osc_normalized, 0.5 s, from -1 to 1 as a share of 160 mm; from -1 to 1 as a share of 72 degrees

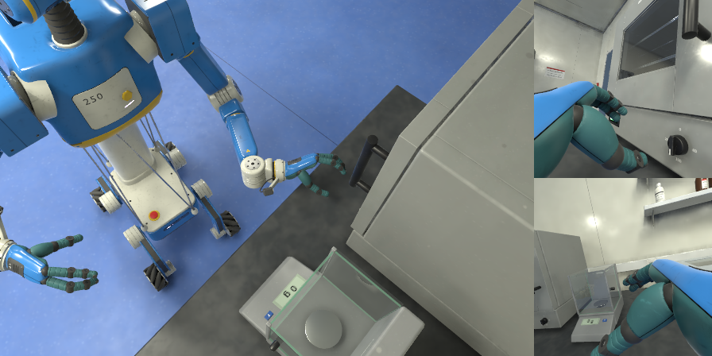R 483 -248 302, 26 85 -46, 93 -10 34, 96, tips 15 -12 123, 21 106 124, 4 106 125. L 626 358 99, 85 38 -35, 12 -80 -58, 63, tips 15 -8 124, 21 -86 125, 4 -86 126. Camera 907 -115 1185, -33 28 -90, 63 78 1

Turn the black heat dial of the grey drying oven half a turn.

done
